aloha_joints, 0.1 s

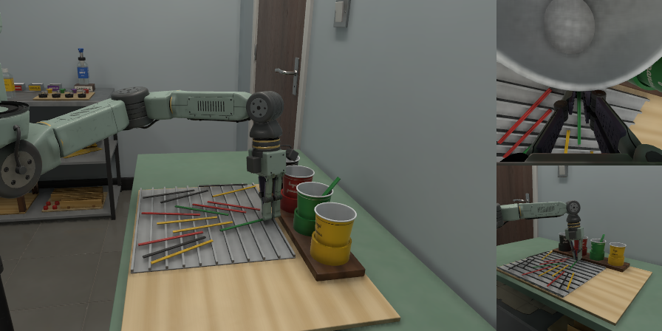R joints -57 97 84 94 78 88 -57, 766 51 42, 5 -15 -99, 32 -93 16, 13. Torso joints 517. Base. Camera 539 -736 455, 20 92 -35, 98 -20 4
[-0.996, 1.695, 1.459, 1.644, 1.353, 1.537, -0.998, 0.11, 0.517, 0.000, 0.000, 0.000]

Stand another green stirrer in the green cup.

[-0.994, 1.689, 1.467, 1.646, 1.361, 1.530, -1.000, 0.11, 0.517, 0.000, 0.000, 0.000]
